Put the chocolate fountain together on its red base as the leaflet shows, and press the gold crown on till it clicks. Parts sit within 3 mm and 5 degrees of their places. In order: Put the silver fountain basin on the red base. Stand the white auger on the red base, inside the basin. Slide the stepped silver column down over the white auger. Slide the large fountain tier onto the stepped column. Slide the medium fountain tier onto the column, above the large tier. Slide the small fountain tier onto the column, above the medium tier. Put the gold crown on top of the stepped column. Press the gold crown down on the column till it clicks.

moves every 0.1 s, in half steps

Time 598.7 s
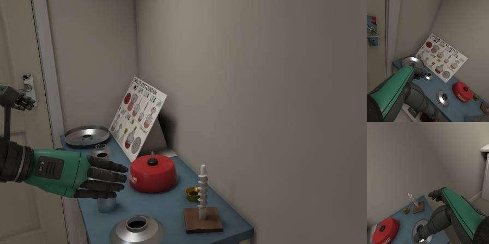C519 R458572387522553582596502472096t515488623i521606624m504606625r487607622l472604602e432596287 L356575510582551473477487404096t515512623i521394624m504394625r487393622l472396602e265615469

hold
B503502499
B510507498
B520514495
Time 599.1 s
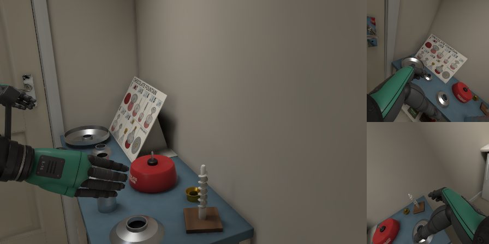C519 R459571387523553582596502472096t515488623i521606624m504606625r487607622l472604602e433596288 L356574511582551473477487404096t515512623i521394624m504394625r487393622l472396602e266615471

B529521493
B535526492
B538528492
B538527491
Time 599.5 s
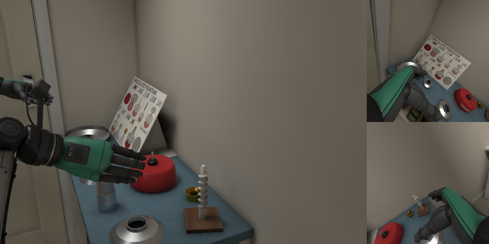C519 R467572402524553581595502470096t515488623i521606624m504606625r487607622l472604602e437596301 L367575528581551471474486404096t515512623i521394624m504394625r487393622l472396602e274615487

B534524492
B528520493
B519514496
B509507498
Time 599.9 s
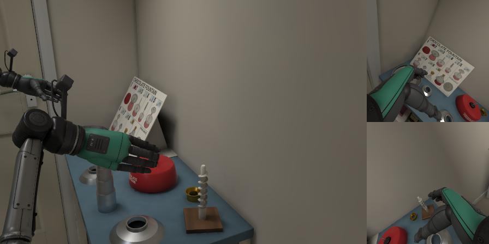C519 R472572412526554580595503468096t515488623i521606624m504606625r487607622l472604602e442596312 L375576539581551469473486405096t515512623i521394624m504394625r487393622l472396602e282615501

L496496495
hold
R498498496
hold
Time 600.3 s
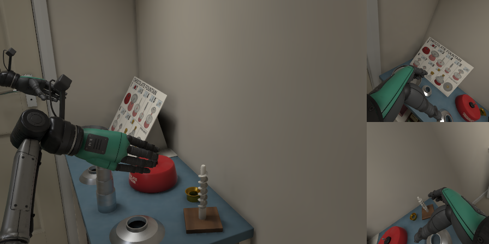C519 R472572411526553581595502468096t515488623i521606624m504606625r487607622l472604602e442596312 L374575538581551470473487405096t515512623i521394624m504394625r487393622l472396602e282615502

hold
hold
hold
hold
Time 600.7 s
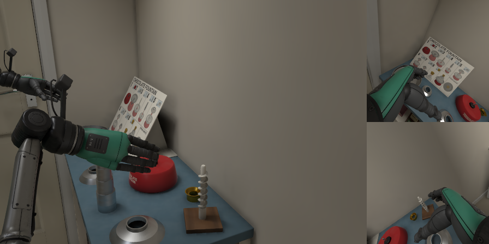C519 R472572411526553581595502468096t515488623i521606624m504606625r487607622l472604602e442596312 L375575539581551470473487405096t515512623i521394624m504394625r487393622l472396602e282615502

R498490499e496486495 L498490499e508500503
R497474498501500498500e490466490 L497474498501500498500e515494506
R495454496e484448488 L495456496e517480508
R494444498e486442492 L494446498e516464509
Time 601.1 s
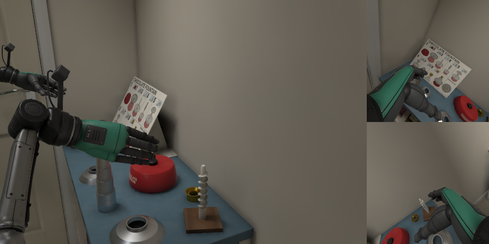C519 R471565411526553581595502468096t515488623i521606624m504606625r487607622l472604602e440591311 L374569538581550470473487405096t515512623i521394624m504394625r487393622l472396602e285613503

R496438499e488440499 L496440499e514454508
R498446499500500500500e487442498 L500446500500500500500e509454504
R500454500e485446494 L503452500e506456499
R503458500e485448494 L500456500e504458498
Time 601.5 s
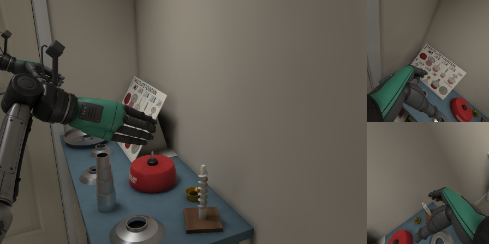C519 R471554411526552581595502468096t515488623i521606624m504606625r487607622l472604602e438579310 L374558538581550470472487405096t515512623i521394624m504394625r487393622l472396602e287604504

R502456501e486448495 L500456500e502458497
R500458500e486448495 L500458500e502458497
R502458501e488450496 L502458501e506458499
R502462501e490454497 L502460501e508462499
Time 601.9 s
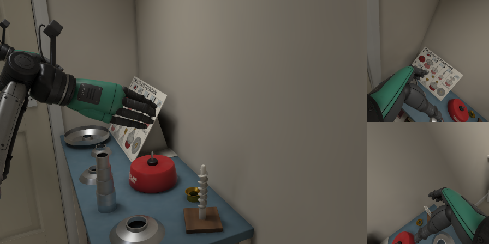C519 R471545411526552581595502468096t515488623i521606624m504606625r487607622l472604602e435569309 L374549538581550470472487405096t515512623i521394624m504394625r487393622l472396602e288595504

R503466502499500502500e490456497 L503462502e511464498
R503474502e486456492 L504472501499500502500e510472493
Re488470493 Le515486494
R502500501 L502498501
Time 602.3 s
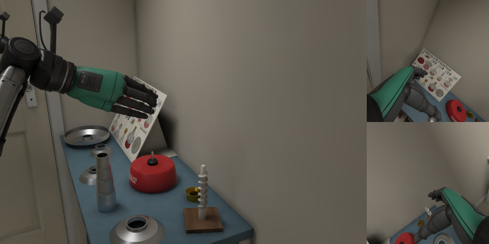C519 R472541411526553581595502468096t515488623i521606624m504606625r487607622l472604602e432561308 L374545538581550470472487405096t515512623i521394624m504394625r487393622l472396602e290590503

hold
hold
L500496500
R498496499500500500500
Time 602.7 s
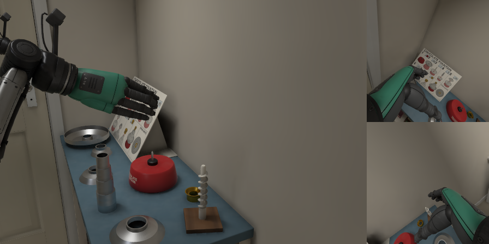C519 R472542412526553581595502468096t515488623i521606624m504606625r487607622l472604602e432561308 L375545539581551469472486405096t515512623i521394624m504394625r487393622l472396602e291590503

hold
Li499500500m500510500r500504501
Li497500500m500534493r500524499l501512505
Li495500500m501554471r501557481l504543504
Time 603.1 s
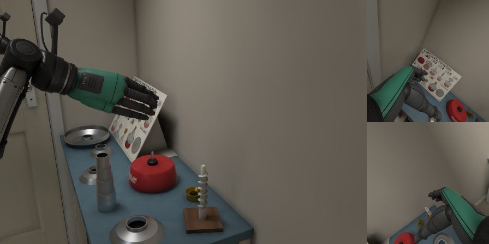C519 R472542411526553581595502468096t515488623i521606624m504606625r487607622l472604602e433561308 L375545539581551470473487405095t515512623i520394624m504409624r487402623l472399604e291590503

R498498499 Li495500500m502547457r502558455l507562480
Lm502524463r503535451l505547456
Lm501507482r501509470l502519458
Lm500502493l500501480
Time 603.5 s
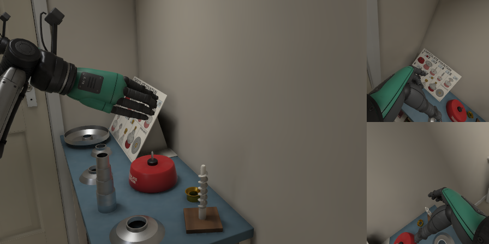C519 R472542411526553581595502468096t515488623i521606624m504606625r487607622l472604602e432561308 L375545539581551470473487405072t515512623i515395624m506456579r490460571l478462564e291590503

Lm500500495r500500494l501499493
Lm500500496r500499496l500499497
Lr500500498l501500498
Rm500498500 Lr500500499l500500499
Ri498500500m500481499r500489501l500498501
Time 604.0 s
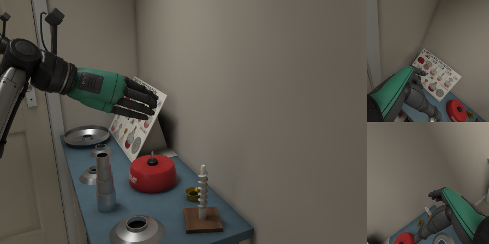C519 R472542411526553581595502468096t515488623i521606624m504606625r487607622l472604602e432561308 L375545539581551470472487405072t515512623i515395624m506457574r490460567l479461560e291590503

Ri496500500m500456485r500458494l502476507
Ri495500500m502446462r502437467l506446496
Rm502461457r503452448l507440467
Ri498500500m502484471l504464455
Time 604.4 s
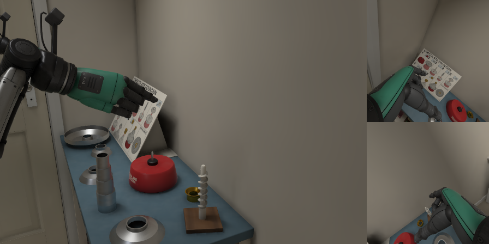C519 R472542411526553581595502468073t515488623i516604624m506547590r489542589l477547596e432561308 L375545539581551470472487405072t515512623i515395624m506457574r490460566l478461560e291590503

Rr501497481l501491466
Rm500499494l500501486
Rm500500495r500500495l501500495
Rr500501496l501501497
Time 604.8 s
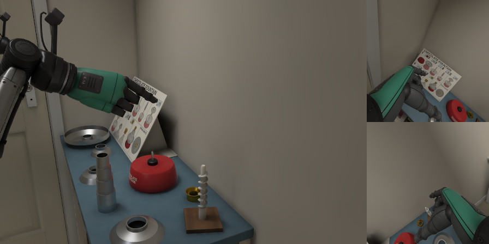C519 R472542411526553581595502468072t515488623i515606624m506543576r490539569l479538561e432561308 L375545539581551470472487405072t515512623i515395624m506457574r490460566l478461560e291590503

Rr500500498
R506502502499500502500t500504501i500496501r500500499 L502506504500498500500t500496501i500510502
R517514510496500502500t500510502i500491502 L504524515502496504500t500490502
R533528520493498502500t500512501i500488501 L508546529501492508500t500489501i500508501
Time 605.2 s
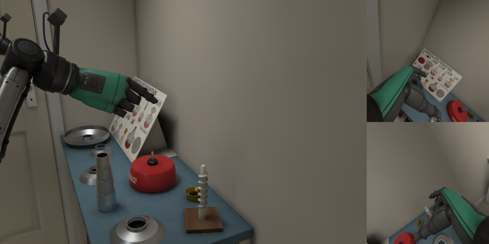C519 R473543412526554580595503468065t515492624i515600625m506543574r490540566l479539559e433562309 L375547540581551471474487404063t515507624i515403625m506457574r490460566l478461560e290591502

R552544531489496502500t500513500i500487500 L514570545503486512500t500494500i500505500
R567552538483496502500t500510500i500489500 L516586555504482515500t500497500i500504500
R573560542480496503500t500511500i500489500 L518594559506480519500t500498500i500501500
R575562544479496504500t500505500i500495500 L517594560504478521500t500488501i500510501m500500499r500500499l501500499
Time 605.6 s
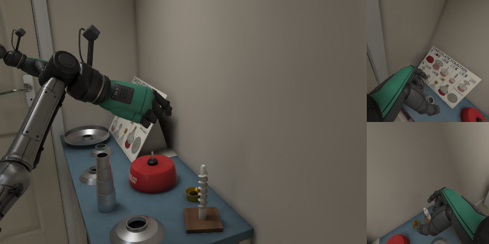C519 R485553419522563575596501471042t515507625i515584626m506543574r490540566l479539559e437566317 L378563550577560480486487402053t515500625i515408626m506457574r490460566l478461560e289593499

R575564544479496504500t500504500i500496500 L520594560506476522500t499500500i500501500m501500500r500499500l501500500
R575562544479496504500t500503500 L520594560506476522500t500495500i500505500m500500499
R575564544479494504500t500501500i500498500 L520596560508476523500t501478498i502522498m500500498r500500498l500500498
R573566542479494504500t501516498i501483498m500500498r500501498l500500499 L518596559506474522500t500502500i500499500m499500500r500501500l500501500e501480516
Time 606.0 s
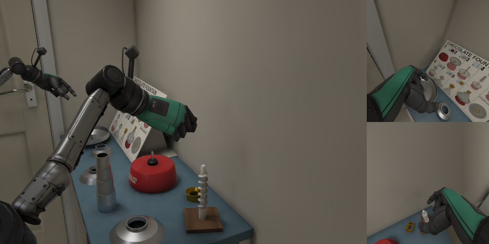C519 R498565426517572567596501474036t515512625i515581626m506543574r490540566l479539559e442569329 L381581561570571493501489401043t515494625i515414626m506456574r490459566l479461560e288592500

R568566539480496503500t500501500i499500500m500500501r500501500l500500501 L520598557507474520500t500509499i500489499m500500501l500500501
R559562534483498502500t499498500i499504500m500500501r500500501l500500501 L520598557507476520500r500500501l500500501
R547556528486498502500 L521596556506478519500
R533548520490498500500i500503500 L517590550504480518500t500501500
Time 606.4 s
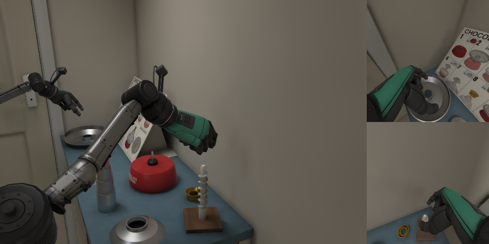C519 R512580434512582556597501477032t515514624i515579625m506543574r490540566l479539560e444570341 L385604575557582508520495402049t515497624i515409625m506456574r490460566l479461560e291588504

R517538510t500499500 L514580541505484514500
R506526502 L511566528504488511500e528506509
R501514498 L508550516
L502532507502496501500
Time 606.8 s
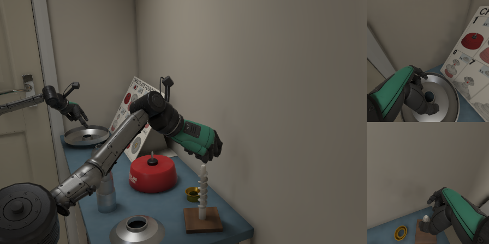C519 R514586435513583555597500478034t515513624i515580625m506543574r490540566l479539560e444571342 L386617581550586514528500404050t515497624i515409625m506456574r490460566l478461560e297589506

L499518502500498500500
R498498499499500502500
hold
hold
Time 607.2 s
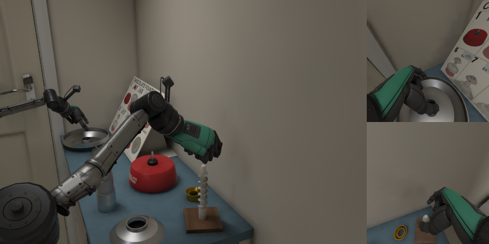C519 R514586435512583554597500478034t515513624i515580625m506543574r490540566l479539560e444571342 L386620582549586515529500404050t515497624i515409625m506456574r490460566l478461560e297590506

R500500500
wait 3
L500498483
L501498466
L500502463
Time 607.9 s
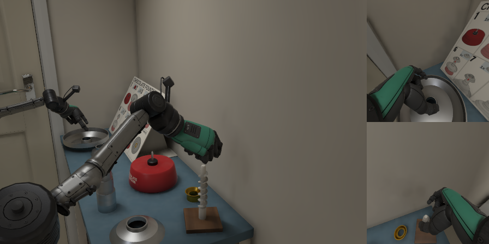C519 R514586435512583554597500478034t515513624i515580625m506543574r490540566l479539560e444571343 L387620579549586515529500404050t515497624i515409625m506456574r490460566l478461560e296591505

L499506474
L500508487
L501506496
hold
